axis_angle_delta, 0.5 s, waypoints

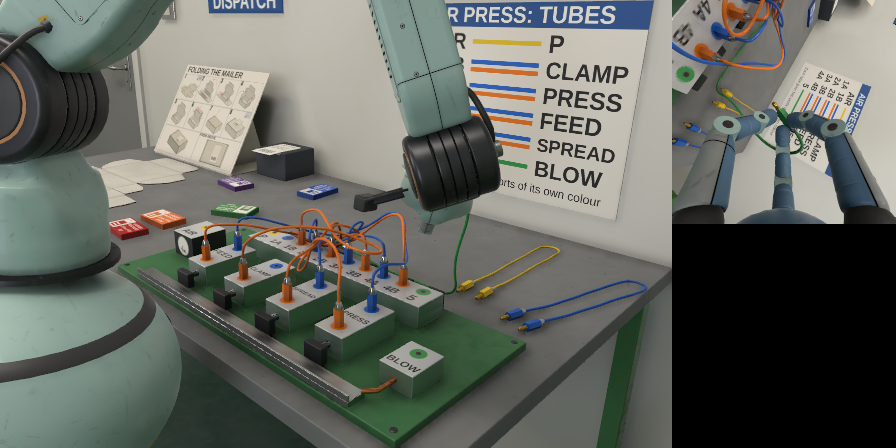R 356 -280 179, 83 40 -39, 44 -3 90, 11, tips 0 -17 147, 9 7 145, -11 4 145. Base. Camera -350 -575 406, 79 51 -34, 54 -84 0

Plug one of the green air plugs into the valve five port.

position: -1.5 -0.3 -2.8; rotation: -0.46 -0.09 0.88 32.8; gripper: 0.0; thumb: 0.0 0.0 0.0; index: -1.0 -0.2 -0.5; middle: 1.1 -0.1 -0.5
base: 0.0 0.0 0.0
